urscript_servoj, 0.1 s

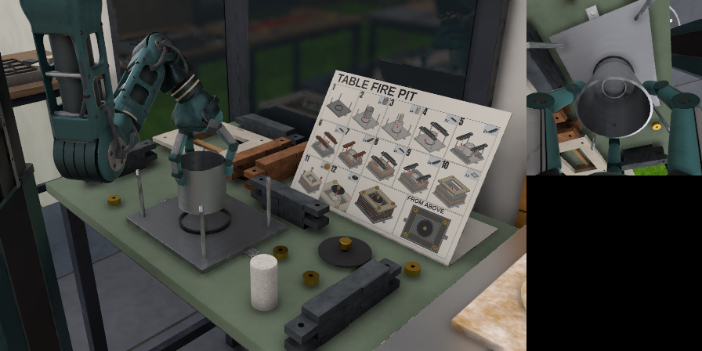R joints -74 -6 124 -41 -105 -116, 218 228 134, 0 0 -100, -99 10 0, 92, tips 0 -55 152, 47 27 152, -46 26 152. Torso joints 833. Base. Camera 332 -779 603, 1 90 -44, 100 -2 -2
servoj([-1.2878, -0.1127, 2.1668, -0.7085, -1.8278, -2.0161])
rq_move(96)
set_thumb([0.000, -0.055, 0.152])
set_index([0.047, 0.027, 0.152])
set_middle([-0.046, 0.026, 0.152])
set_torso([0.833])
set_base([0.000, 0.000, 0.0000])

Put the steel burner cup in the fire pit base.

servoj([-1.2870, -0.1199, 2.1588, -0.7054, -1.8124, -2.0062])
rq_move(122)
set_thumb([0.000, -0.031, 0.149])
set_index([0.010, 0.006, 0.141])
set_middle([-0.009, 0.005, 0.141])
set_base([0.000, 0.000, -0.0005])
